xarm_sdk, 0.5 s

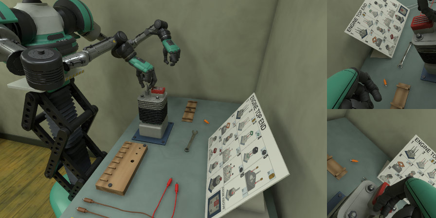R 444 69 254, 0 0 -100, 99 13 0, 17, tips 15 31 125, 24 63 125, 6 63 125, -10 40 63, -21 40 57. L 491 311 278, -1 2 -100, -77 64 2, 10, tips 18 -29 106, 18 -64 108, 7 -44 74, -10 -40 66, -21 -39 59. Base. Camera 747 -676 582, -25 83 -49, 96 28 -1
right.set_servo_cartesian([444.4, 68.6, 254.0, -179.9, -0.1, 97.3])
right.set_gripper_position(152)
right.move_thumb(14.5, 31.1, 124.7)
right.move_index(24.1, 63.3, 125.4)
right.move_middle(6.3, 63.3, 125.4)
right.move_ring(-9.5, 40.2, 62.7)
right.move_little(-21.5, 39.6, 56.9)
left.set_servo_cartesian([490.6, 311.3, 277.6, 179.0, 0.4, -129.8])
left.set_gripper_position(86)
left.move_thumb(17.6, -29.2, 106.4)
left.move_index(17.5, -64.4, 108.0)
left.move_middle(6.5, -43.5, 73.8)
left.move_ring(-10.0, -40.0, 65.8)
left.move_little(-21.4, -38.9, 59.3)
base.move(0.0, 0.0, 0.0)

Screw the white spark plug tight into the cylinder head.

right.set_servo_cartesian([444.7, 66.2, 255.0, -180.0, 0.3, 157.7])
right.set_gripper_position(148)
right.move_thumb(14.7, 31.3, 124.7)
right.move_index(24.1, 63.1, 125.4)
right.move_middle(6.5, 62.6, 125.4)
right.move_ring(-9.6, 40.3, 65.4)
right.move_little(-21.4, 39.6, 58.3)
left.set_servo_cartesian([490.7, 310.6, 277.9, 178.9, 0.5, -129.8])
left.set_gripper_position(88)
left.move_thumb(17.6, -28.6, 106.4)
left.move_index(17.3, -64.2, 107.9)
left.move_middle(6.5, -43.6, 74.0)
left.move_ring(-10.0, -40.1, 65.8)
left.move_little(-21.3, -38.9, 59.3)
base.move(-0.2, -0.1, 0.0)
